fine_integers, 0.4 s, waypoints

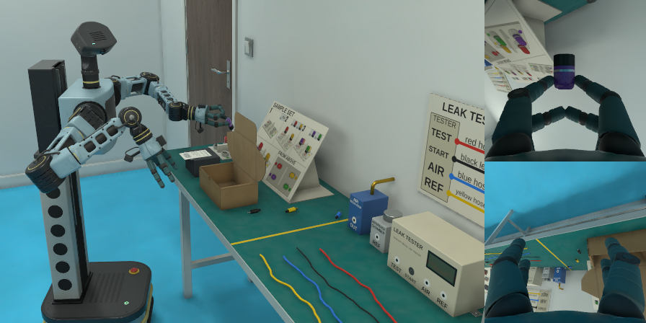R 363 -422 168, 51 -9 -86, 2 100 -9, 112, tips 19 -66 131, 19 66 131, -19 66 131, -19 -66 131. L 568 174 185, 98 -17 -7, 18 96 20, 26, tips 20 20 132, 19 -23 134, -19 -7 108, -19 7 108. Base. Camera 503 -2026 831, 6 93 -36, 100 -6 1
36260,-42169,16825,4,26021,-1247,11170,1857,-6588,13114,1857,6577,13118,-1857,6574,13120,-1857,-6574,13120,56848,17406,18536,3068,16139,275,2644,2019,1964,13249,1857,-2300,13412,-1857,-664,10834,-1857,676,10847,0,0,0

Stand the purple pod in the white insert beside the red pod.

36256,-42167,16829,11,26028,-1246,11170,1857,-6583,13116,1857,6567,13123,-1857,6567,13123,-1857,-6567,13123,53107,26623,11232,-2406,19959,743,1143,2010,1228,13063,1857,-1159,13189,-1857,-509,10728,-1857,519,10740,-5,19,-1
